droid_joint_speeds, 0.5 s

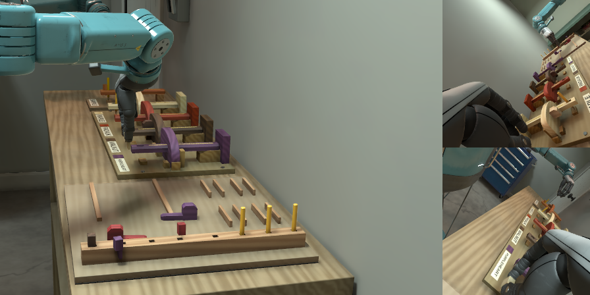R joints 103 72 -97 114 120 -62 -55, 410 -243 105, 0 3 -100, 2 100 3, 0, tips 15 36 125, 16 59 126, 6 44 65. L joints 48 76 -31 79 136 -76 -74, 484 410 154, 18 -39 -90, -37 83 -43, 5, tips 15 -37 124, 21 -56 125, 4 -57 125. Torso joints 271. Base. Camera 220 -1396 424, 30 91 -28, 95 -30 4

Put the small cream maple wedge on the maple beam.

[0.10, -0.69, -0.11, 0.05, -0.32, 0.39, 0.77, 0.99, 0.000, 0.000, 0.000, 0.000, 0.000, 0.000, 0.000, 0.000, 0.000, 0.01, 0.01, 0.00, 0.01, 0.00, 0.00, 0.01, 0.95, 0.000, 0.000, 0.000, 0.000, 0.000, 0.000, 0.000, 0.000, 0.000, -0.004, 0.000, 0.000, 0.000]
